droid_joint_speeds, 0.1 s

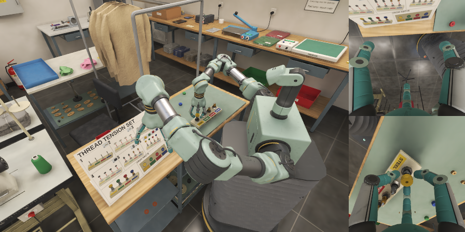R joints 109 52 -103 127 -112 102 -115, 391 -232 892, 0 0 -100, 91 -41 0, 36, tips 0 -26 147, 22 13 146, -22 13 147. L joints 129 32 -103 78 -108 133 -98, 503 215 1125, 0 0 -100, -9 -100 0, 142, tips 0 82 147, 71 -41 147, -71 -41 147. Torso joints 251. Base. Camera 306 666 1664, 20 -73 -66, -97 -24 -3

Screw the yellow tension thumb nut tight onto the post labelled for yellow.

[-0.03, -0.03, 0.02, 0.00, -0.01, 0.00, 0.03, 0.82, 0.000, 0.000, 0.000, 0.000, 0.000, 0.000, 0.000, 0.000, 0.000, 0.00, 0.00, 0.00, 0.00, 0.00, 0.00, 0.00, 0.00, 0.000, 0.000, 0.000, 0.000, 0.000, 0.000, 0.000, 0.000, 0.000, 0.000, 0.000, 0.000, 0.00]
